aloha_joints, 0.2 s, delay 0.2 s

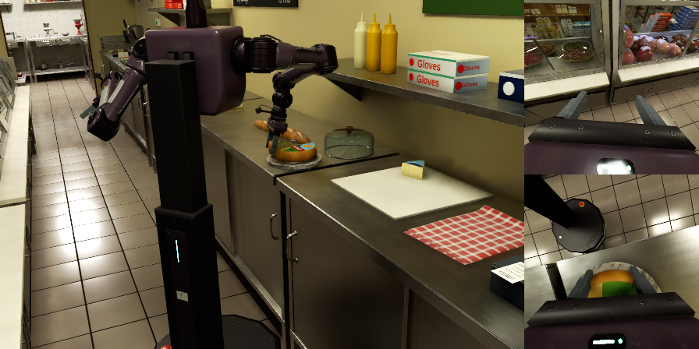R joints 82 22 -107 83 -63 10 -160, 455 -40 72, -18 21 -96, 75 66 0, 68. L joints -38 17 62 130 -39 -109 -70, 115 629 251, -43 70 -57, 85 52 0, 89. Torso joints 898. Base. Camera -1421 -1027 688, 83 46 -33, 47 -88 -5
[-0.663, 0.301, 1.081, 2.267, -0.676, -1.900, -1.216, 0.81, 1.429, 0.388, -1.873, 1.445, -1.104, 0.172, -2.794, 0.61, 0.898, 0.000, 0.000, 0.000]

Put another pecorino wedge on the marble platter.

[-0.663, 0.302, 1.080, 2.267, -0.676, -1.901, -1.215, 0.81, 1.398, 0.374, -1.889, 1.403, -1.075, 0.169, -2.820, 0.72, 0.898, 0.000, 0.000, 0.000]
